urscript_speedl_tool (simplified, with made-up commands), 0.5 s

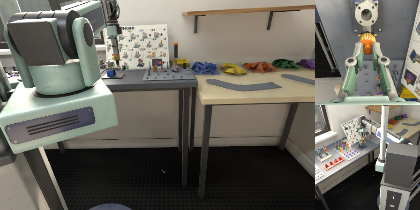R -242 163 1052, 0 100 0, 3 0 100, 15. Base. Camera 1161, -2 44 90, 100 5 0

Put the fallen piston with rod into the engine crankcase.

speedl(in_tool([0.000, 0.000, -0.003, 0.00, 0.00, 0.00]), a=5)
rq_move(187)
set_base([0.000, 0.000, 0.000])
